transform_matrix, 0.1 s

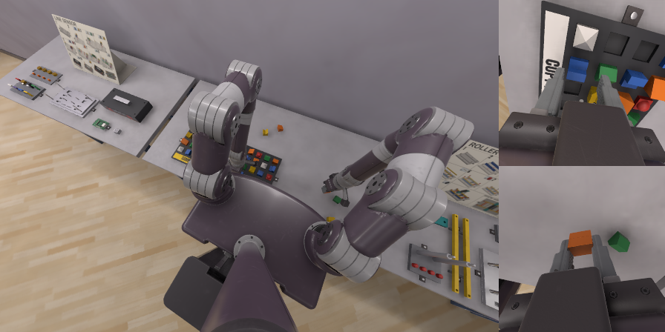R 337 -225 88, 0 -1 -100, 60 -80 1, 29. L 226 208 70, 1 1 -100, 99 12 1, 48. Base. Camera -9 25 888, 32 17 -93, 47 -88 0
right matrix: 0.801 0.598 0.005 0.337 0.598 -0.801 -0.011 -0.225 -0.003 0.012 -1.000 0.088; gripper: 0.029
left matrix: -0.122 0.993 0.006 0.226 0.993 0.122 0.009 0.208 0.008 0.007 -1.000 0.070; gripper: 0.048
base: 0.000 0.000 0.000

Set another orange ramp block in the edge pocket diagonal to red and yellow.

right matrix: 0.853 0.522 0.009 0.319 0.522 -0.853 0.001 -0.170 0.009 0.004 -1.000 0.087; gripper: 0.017
left matrix: -0.204 0.979 0.005 0.246 0.979 0.204 0.009 0.216 0.008 0.007 -1.000 0.071
